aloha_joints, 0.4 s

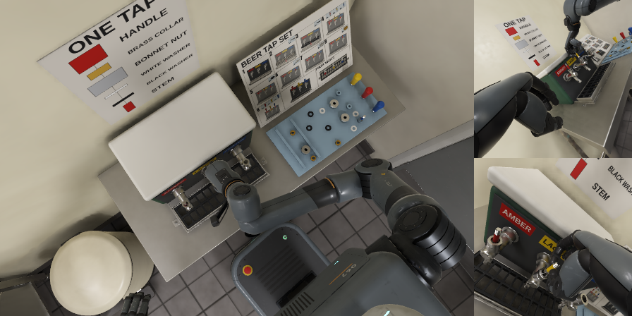R joints 20 26 -62 112 -9 -85 76, 471 -9 993, 4 1 -100, 100 -9 4, 0, tips 17 34 107, 24 53 109, 6 45 64, -14 42 57. L joints -40 41 9 93 -49 58 69, 330 371 976, 37 -39 -84, -61 59 -54, 22, tips 17 -27 123, 25 -66 124, 6 -66 125, -14 -66 121. Torso joints 842. Base. Camera 316 44 2107, 15 -13 -98, -65 -76 0
[-0.694, 0.715, 0.158, 1.616, -0.848, 1.014, 1.197, 0.23, 0.017, -0.027, 0.123, 0.025, -0.066, 0.124, 0.006, -0.066, 0.125, -0.014, -0.066, 0.121, 0.346, 0.446, -1.086, 1.950, -0.154, -1.491, 1.323, 0.00, 0.017, 0.034, 0.107, 0.024, 0.053, 0.109, 0.006, 0.045, 0.064, -0.014, 0.042, 0.057, 0.842, 0.000, 0.000, 0.000]

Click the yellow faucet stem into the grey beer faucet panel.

[-0.694, 0.715, 0.158, 1.616, -0.848, 1.014, 1.197, 0.23, 0.017, -0.027, 0.123, 0.025, -0.066, 0.124, 0.006, -0.066, 0.125, -0.014, -0.066, 0.121, 0.336, 0.444, -1.096, 1.918, -0.168, -1.458, 1.335, 0.00, 0.018, 0.038, 0.105, 0.025, 0.048, 0.107, 0.006, 0.045, 0.063, -0.013, 0.042, 0.057, 0.842, 0.000, 0.000, 0.000]
